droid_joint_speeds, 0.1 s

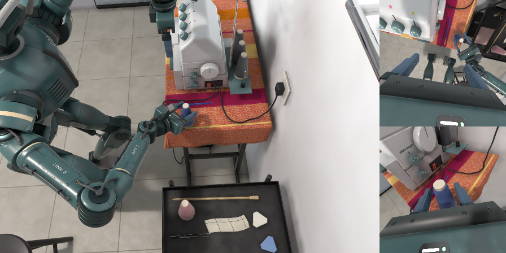R joints 86 42 -114 113 -3 -26 -88, 516 -29 76, 63 65 -43, 72 -70 0, 56. L joints 129 15 -106 72 -53 97 -126, 477 60 341, 0 0 -100, 0 -100 0, 110. Torso joints 289. Camera 538 -626 1007, -2 49 -87, 100 -4 -4

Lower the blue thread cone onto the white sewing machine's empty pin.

[0.00, 0.00, 0.00, 0.00, 0.00, 0.00, 0.00, 0.49, 0.00, 0.00, 0.00, 0.00, 0.00, 0.00, 0.00, 0.00, 0.000]
